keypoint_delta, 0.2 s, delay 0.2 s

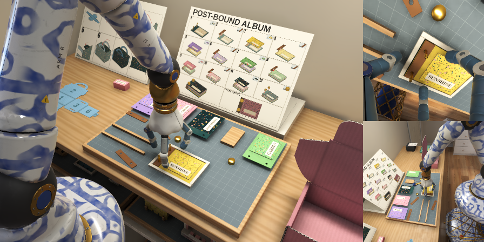R -38 600 609, 1 100 0, 83 0 -56, 77, tips 0 -46 147, 40 23 146, -41 23 147. Base. Camera 658, 0 63 78, 100 0 0

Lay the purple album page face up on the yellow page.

R492460535486500478517499519t500499500i500501500m500500500
